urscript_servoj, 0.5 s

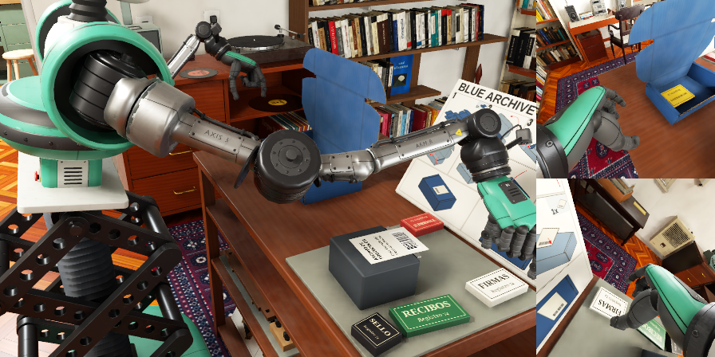R joints 69 38 -31 48 9 -93 80, 622 -549 814, -1 0 -100, 1 -100 0, 51, tips 15 2 125, 15 92 126, 6 44 74, -10 40 66, -21 39 60. L joints 26 28 16 114 60 -96 11, 502 273 891, -8 -46 -88, -99 15 1, 44, tips 15 -6 124, 15 -87 126, 6 -43 74, -10 -40 66, -21 -39 60. Torso joints 181. Base. Camera -4 -962 1298, 37 81 -46, 91 -42 -2
servoj([1.2093, 0.6594, -0.5349, 0.8444, 0.1598, -1.6206, 1.3913]) # right
rq_move(119) # right
set_thumb([0.015, 0.002, 0.125]) # right
set_index([0.015, 0.092, 0.126]) # right
set_middle([0.006, 0.044, 0.074]) # right
set_ring([-0.010, 0.040, 0.066]) # right
set_little([-0.021, 0.039, 0.060]) # right
servoj([0.4489, 0.4944, 0.2821, 1.9877, 1.0446, -1.6710, 0.1942]) # left
rq_move(138) # left
set_thumb([0.015, -0.006, 0.124]) # left
set_index([0.015, -0.087, 0.126]) # left
set_middle([0.006, -0.043, 0.074]) # left
set_ring([-0.010, -0.040, 0.066]) # left
set_little([-0.021, -0.039, 0.060]) # left
set_torso([0.181])
set_base([0.000, 0.000, 0.0000])

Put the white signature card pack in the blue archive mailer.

servoj([1.1748, 0.5977, -0.5418, 0.6996, 0.1312, -1.4719, 1.4386]) # right
rq_move(140) # left
set_thumb([0.015, -0.007, 0.124]) # left
set_index([0.015, -0.088, 0.125]) # left
set_ring([-0.010, -0.040, 0.065]) # left
set_base([0.000, 0.000, -0.0001])
